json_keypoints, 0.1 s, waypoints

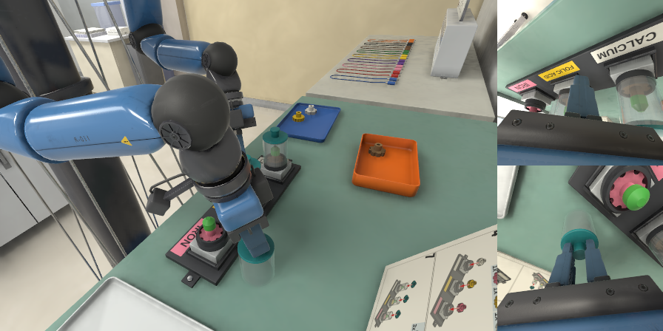R 463 -152 81, 18 16 -97, -67 74 0, 20. L 344 52 64, 29 -35 -89, 77 64 0, 0. Base. Camera 574 -387 403, -35 74 -58, 92 39 -7
{"right": {"points": [440.9, -171.2, 197.5, 476.1, -166.6, 81.2, 449.4, -136.8, 81.1]}, "left": {"points": [309.9, 94.1, 170.9, 352.0, 58.8, 63.8, 336.7, 46.0, 63.9]}, "base": [0.0, 0.0, 0.000]}

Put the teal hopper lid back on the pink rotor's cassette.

{"right": {"points": [441.6, -171.0, 217.7, 469.4, -159.2, 101.1, 456.1, -144.3, 101.2]}, "left": {"points": [309.5, 94.1, 170.2, 351.6, 59.2, 62.9, 336.3, 46.4, 62.9]}, "base": [0.6, -0.2, -0.001]}
